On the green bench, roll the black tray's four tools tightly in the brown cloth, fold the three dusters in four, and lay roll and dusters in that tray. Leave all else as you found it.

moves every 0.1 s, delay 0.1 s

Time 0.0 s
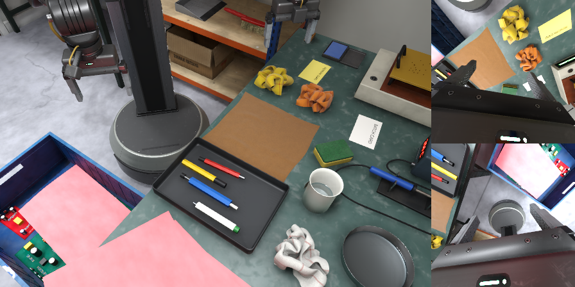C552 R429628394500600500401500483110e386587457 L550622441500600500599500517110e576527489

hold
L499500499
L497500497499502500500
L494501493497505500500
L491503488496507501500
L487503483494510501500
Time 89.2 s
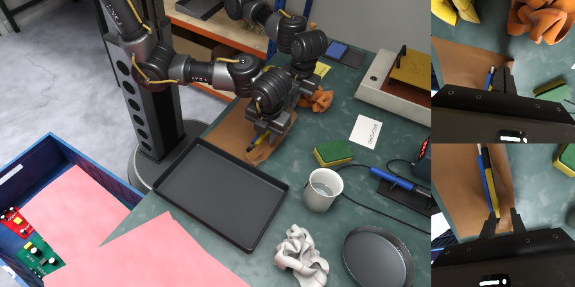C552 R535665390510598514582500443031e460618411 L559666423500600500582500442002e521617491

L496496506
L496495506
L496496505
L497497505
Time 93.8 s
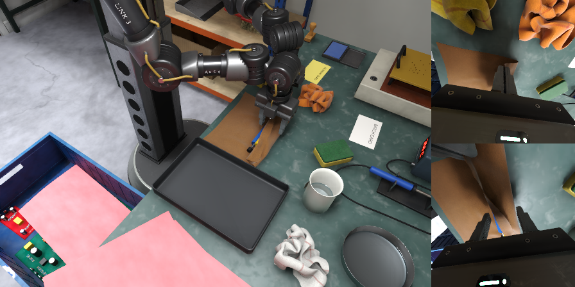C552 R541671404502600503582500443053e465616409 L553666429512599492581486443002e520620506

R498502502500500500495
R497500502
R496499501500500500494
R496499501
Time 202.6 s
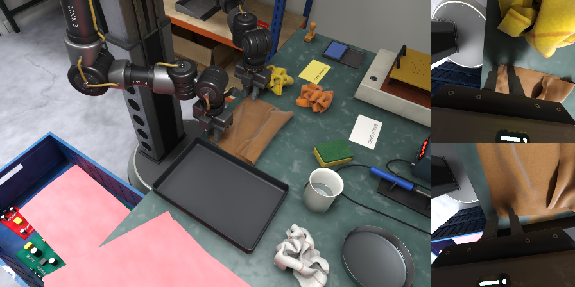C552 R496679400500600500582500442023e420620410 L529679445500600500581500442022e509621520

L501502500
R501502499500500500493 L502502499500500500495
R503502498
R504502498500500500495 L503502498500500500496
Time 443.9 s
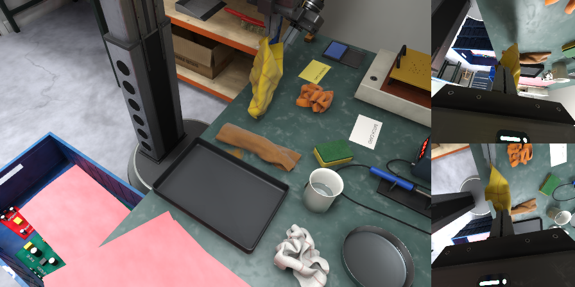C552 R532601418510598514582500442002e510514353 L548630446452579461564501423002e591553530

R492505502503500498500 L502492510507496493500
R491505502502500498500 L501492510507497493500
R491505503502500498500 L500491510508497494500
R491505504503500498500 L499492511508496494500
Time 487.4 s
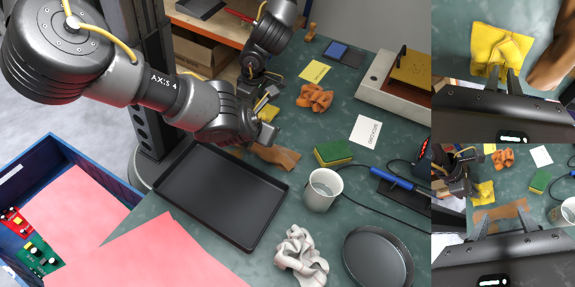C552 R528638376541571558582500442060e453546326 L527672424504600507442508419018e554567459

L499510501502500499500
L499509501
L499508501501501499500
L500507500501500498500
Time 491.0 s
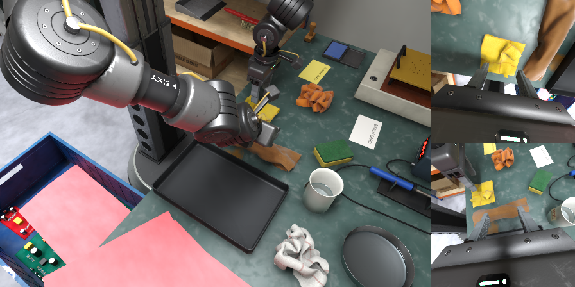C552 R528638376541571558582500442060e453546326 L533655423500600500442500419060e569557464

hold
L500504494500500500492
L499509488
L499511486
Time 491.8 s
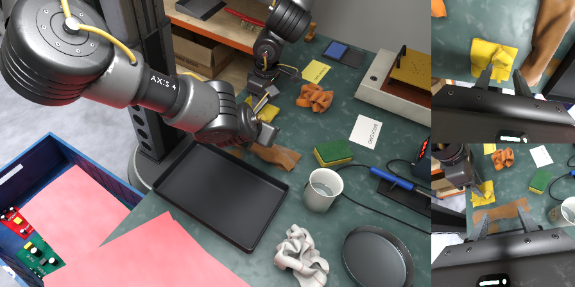C552 R528638376541571558582500442060e453546326 L532662416499600500442500419036e561560459

L501510495500500500492
L501511496
L501512497499500499492
L500511499
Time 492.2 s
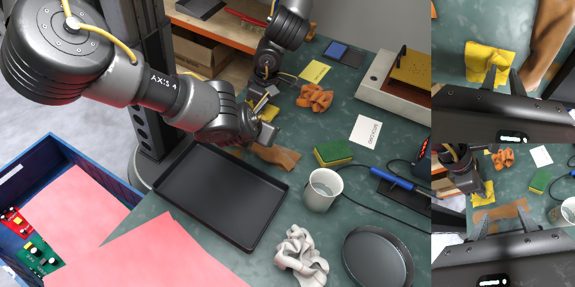C552 R528638376541571558582500442060e453546326 L532666414499600501442500419022e558561458

L501511499500500500492
L501511499
L500510499500500500495
L501510498
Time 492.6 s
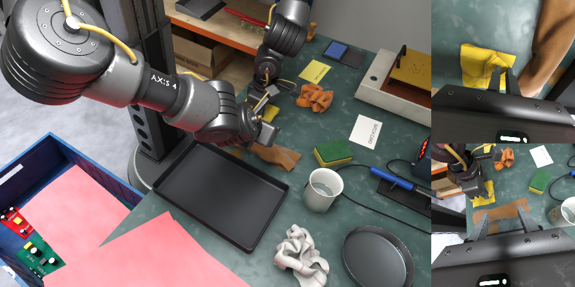C552 R528638376541571558582500442060e453546326 L533672414500600500442500419004e554564457

L501510498500500500497
L501510498
L501510497
L502508497
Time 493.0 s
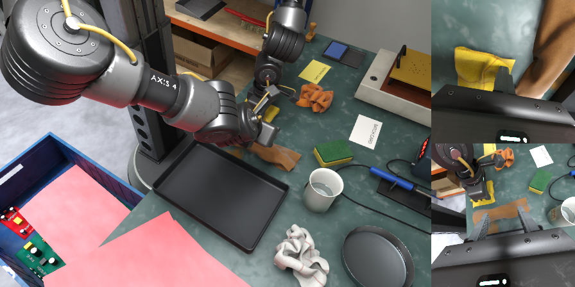C552 R528638376541571558582500442060e453546326 L533676413499600501442500419000e550566456

L502505497
L501503497499500500500
L501502497
L502500496
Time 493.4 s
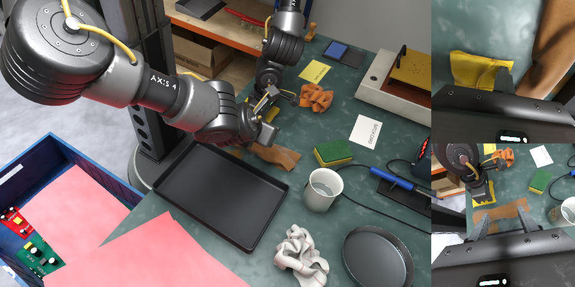C552 R528638376541571558582500442060e453546326 L534678411500600500442500419000e548567455

L502500496499500501500
L502500495
L501500495
L501500495499500500500
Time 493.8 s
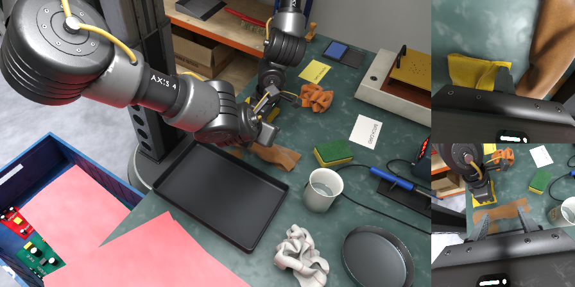C552 R528638376541571558582500442060e453546326 L534678409499600499442498419000e546567454

L502500495
L502500495499500501500
L502499494
L502495496
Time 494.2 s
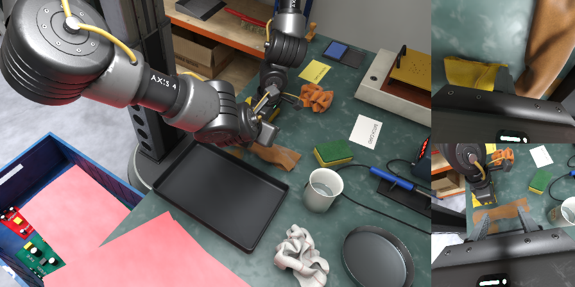C552 R528638376541571558582500442060e453546326 L535678407498600498442497419000e545567453

L502492497
L502490499
L501489500
L501487500
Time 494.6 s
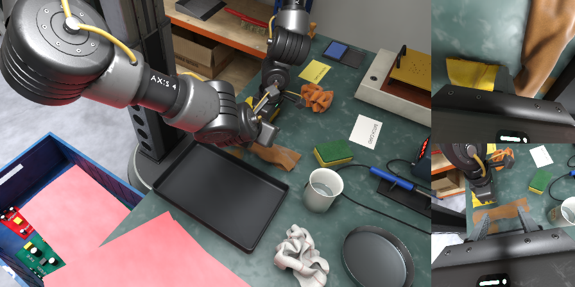C552 R528638376541571558582500442060e453546326 L536674406498600498442497419000e549564453

L500487500499500500517
L500487503500500500500
L501486506501500500535
L501484509501500500500
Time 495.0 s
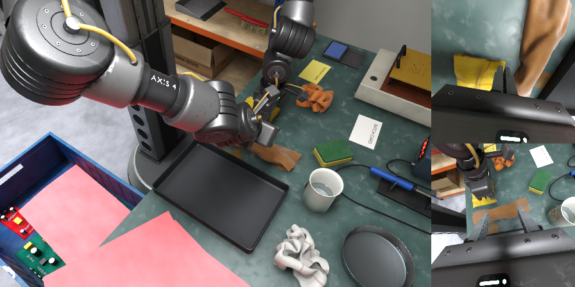C552 R528638376541571558582500442060e453547326 L536669407498600498442497419010e553562454

L503483514501500499535
L503483518
L504483521501500500524
L504482524502500500500
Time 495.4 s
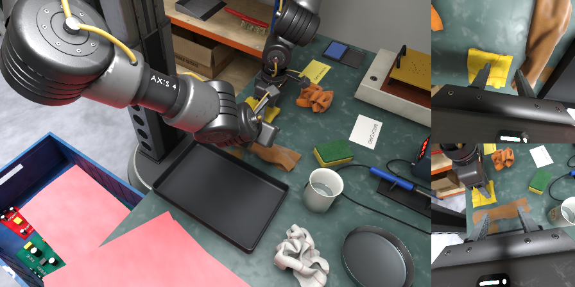C552 R528638376541571558582500442060e453547326 L537661413499600498442498419059e562559458

L503482525e521489513
L502488516501500499500
hold
L500500500
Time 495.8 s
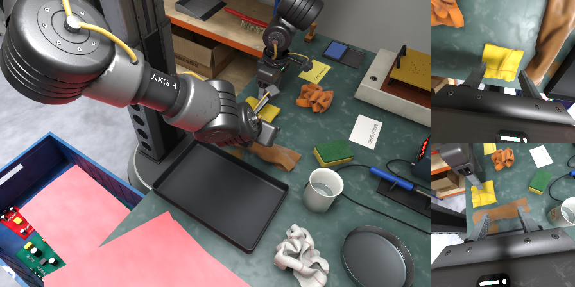C552 R528638376541571558582500443060e453546326 L538655421500600500442500419070e570555463

hold
hold
hold
L509499504500500500504
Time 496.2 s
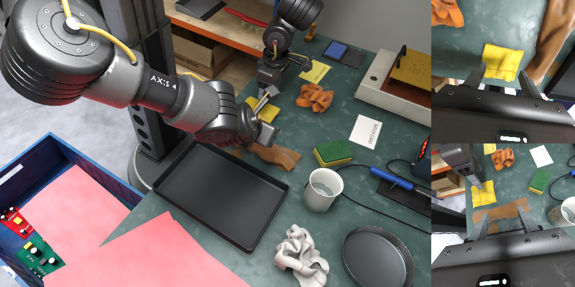C552 R528638376541571558582500442060e453546326 L539655421500600500442500419070e570555463

L519498508500500500508
L526497511
L529496512500500501505
L534496514
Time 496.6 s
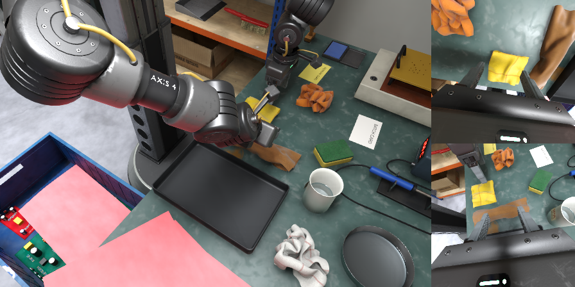C552 R528638376541571558582500442060e453546326 L549654425500600500442500419083e576553469

L537496515500500500504
L538495516
L538495516500500500504
L538495516
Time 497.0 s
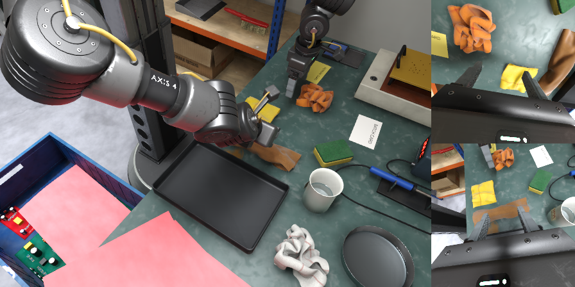C552 R528638376541571558582500442060e453546326 L565652431500600500442500419091e584548478

L537496515500500500505
L535496514
L532496513500500500504
L527497511
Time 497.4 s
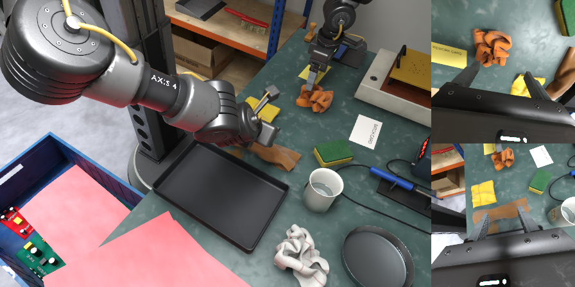C552 R528638376541571558582500442060e453546326 L580650437499600500442500419100e590545485

L521497509
L513498505
hold
hold
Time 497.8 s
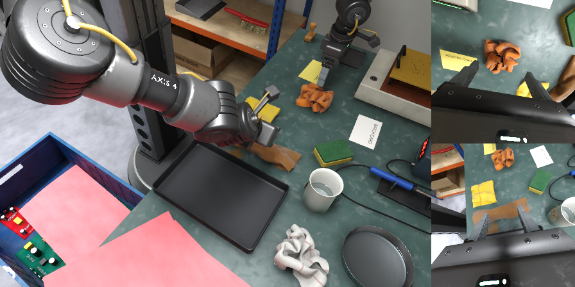C552 R528638376541571558582500442060e453546326 L586650439499600500442500419100e591543487

hold
hold
hold
L490505500500500500492
L481511499
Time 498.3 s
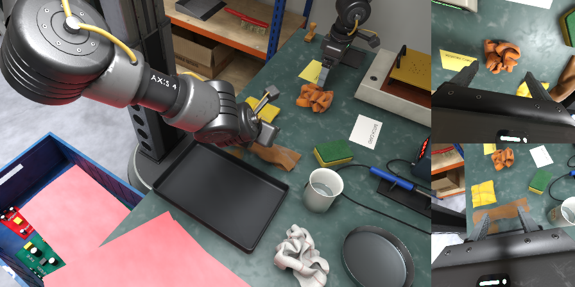C552 R528638376541571558582500442060e453546326 L586650439500600500442500419100e591544487

L477514498
L479513498500500500492
L481513499
L484514499500500500492
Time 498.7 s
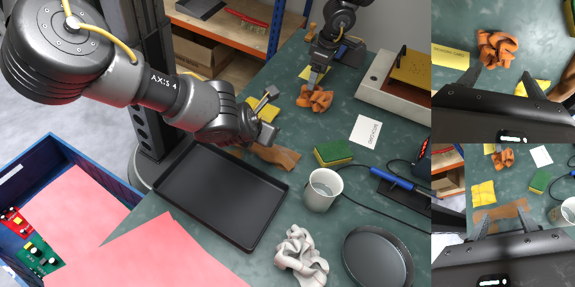C552 R528638376541571558582500442060e453546326 L577655439499600500442500419085e588548486

L487515499
L491514499500500499492
L494514500
L496514500499500500492
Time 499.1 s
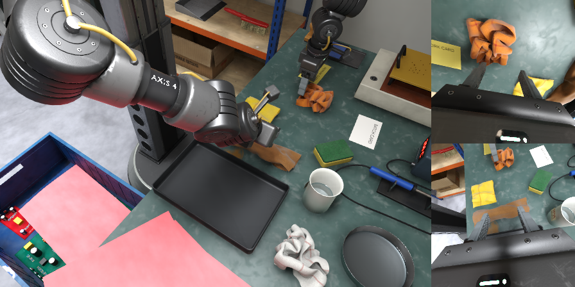C552 R528638376541571558582500442060e453546326 L571662438500600501442500419069e584554483

L496516501
L497516501500500500492
L498515500
L498515500500500500492
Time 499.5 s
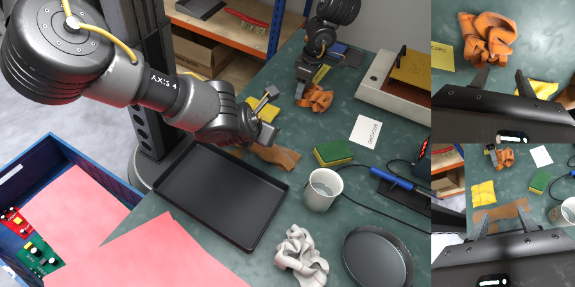C552 R528638376541571558582500442060e453546326 L570668438500600500442500419053e581557483

L498515500
L498516500500500500492
L499516500
L499516500
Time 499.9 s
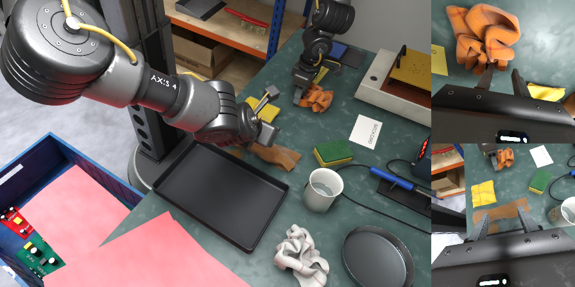C552 R528638376541571558582500442060e453546326 L569675438499600500442500419037e577561481

L500510500
hold
hold
L500501501500500500492
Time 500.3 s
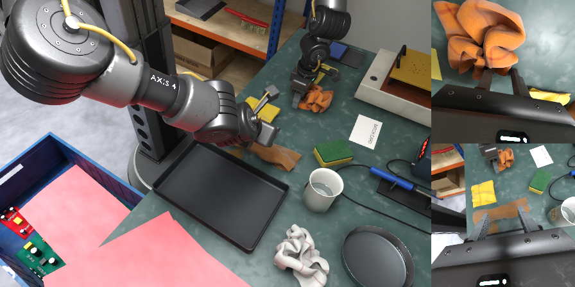C552 R528638376541571558582500442060e453546326 L569679438500600500442500419037e574564480

hold
L500501500499500500492
L500500500499500500494
L500500500500500500500
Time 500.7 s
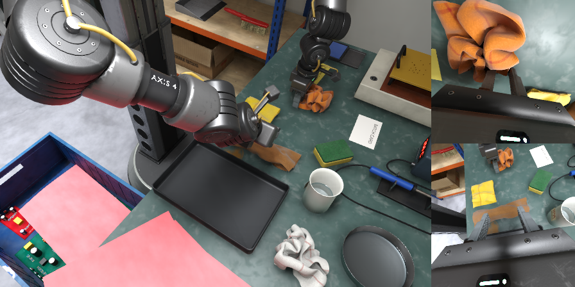C552 R528638376541571558582500442060e453546326 L569679438500600500442500419023e575564481

hold
hold
hold
L500500500500500500492
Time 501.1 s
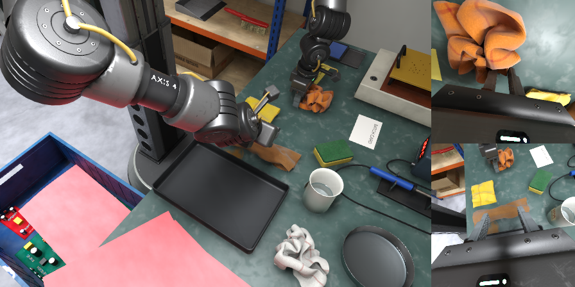C552 R528638376541571558582500442060e453546326 L569679438500600500442500419023e574564480

hold
L500500500500500500497
hold
hold
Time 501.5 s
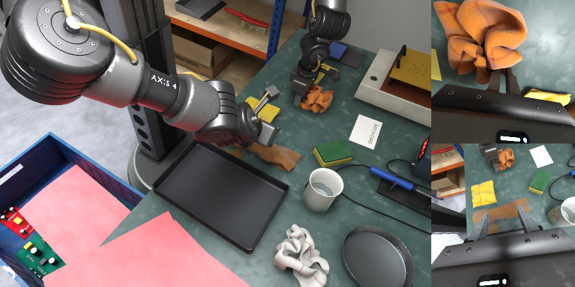C552 R528638376541571558582500442060e453546326 L569679438500600500442500419012e574564480

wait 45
L500500500500500500495
hold
L500500500500500500495
L500500500500500500497
hold
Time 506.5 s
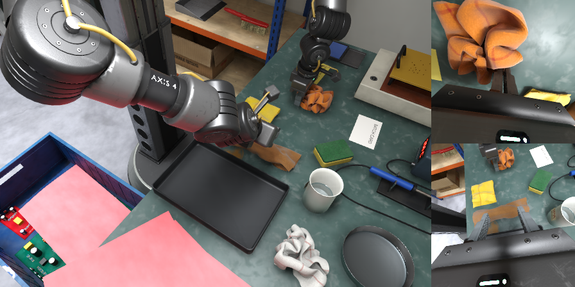C552 R528638376541571558582500442060e453546326 L569679438500600500442500419002e574564480

hold
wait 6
L500493500e506493500
L500486500
L500483500
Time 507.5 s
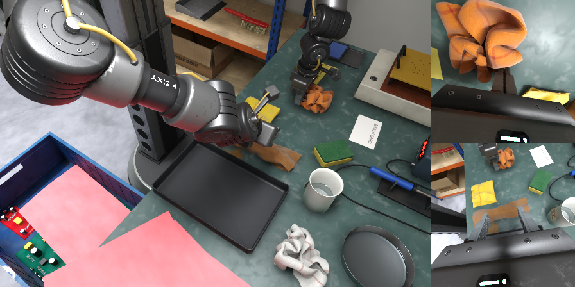C552 R528638376541571558582500442060e453547326 L569676438500600500442500419002e577562480

L500484500
L501483500
L501482499
L500482499
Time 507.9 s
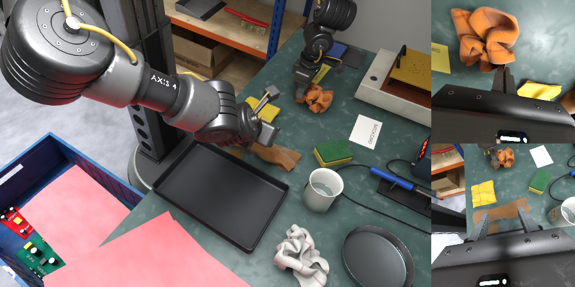C552 R528638376541571558582500442060e453546326 L569670438500600500442500419002e580559482

L501482499
L500481499
L500480498
L500480498
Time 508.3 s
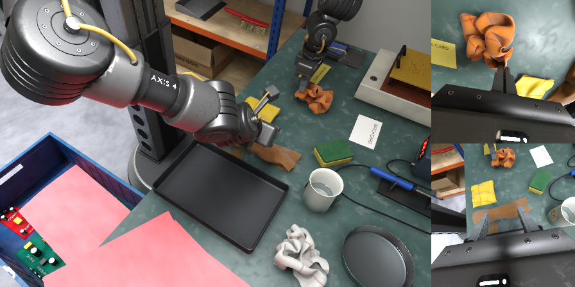C552 R528638376541571558582500442060e453546326 L569660437500600500442500419002e584553483

L500479497
L499478496
L498478496
L498478495
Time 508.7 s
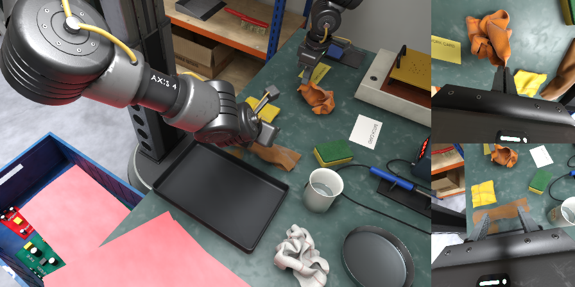C552 R528638376541571558582500442060e453546326 L569651436500600500442500419002e587547483

L498477494
L499477494
L498478495
L498479495e504485495
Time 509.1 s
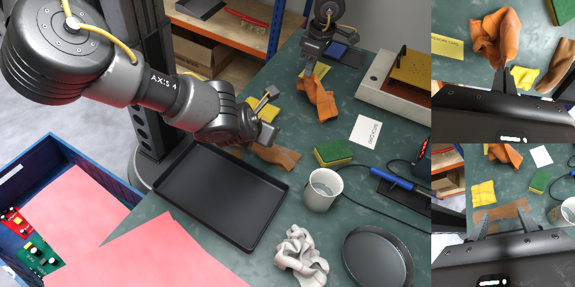C552 R528638376541571558582500442060e453547326 L568641433500600500442500419002e590542482

L498479495e504484494
L498479495
L497480495
L497481495
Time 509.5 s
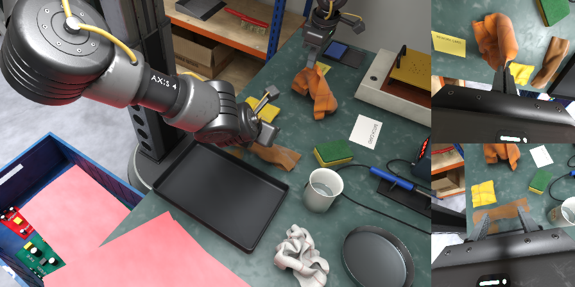C552 R528638376541571558582500442060e453547326 L567633431500600500442500419002e591536480

L497481496
L497481497
L497481496e502483494
L497482496e502478491
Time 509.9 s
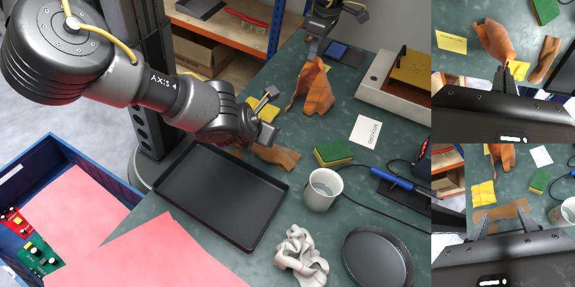C552 R528638376541571558582500442060e453547326 L566625430500600500442500419002e592532479

L497483496e502479493
L497483496e501486495
L497482496e500488495
L497483496e500483494
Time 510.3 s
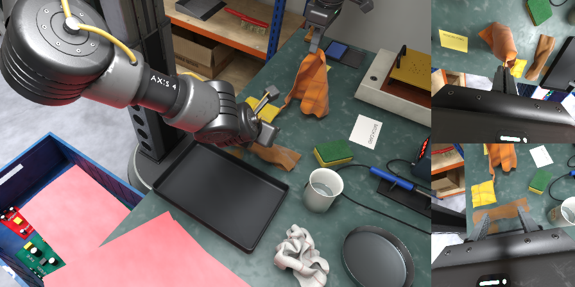C552 R528638376541571558582500442060e453547326 L565617428500600500442500419002e592523475

L497484496e500478493
L497484496e499482493
L497484496e500486497
L497484495
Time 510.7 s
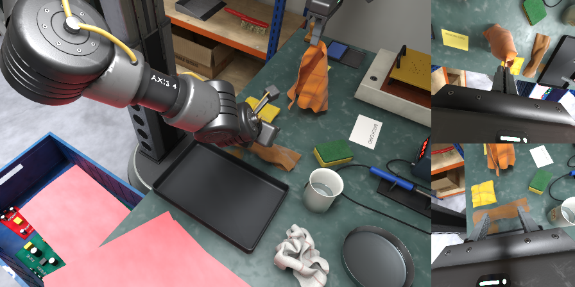C552 R528638376541571558582500442060e453547326 L564611426500600500442500419002e592517473

L497485496
L497485496e498483494
L498486496e498479492
L498492498e498486495
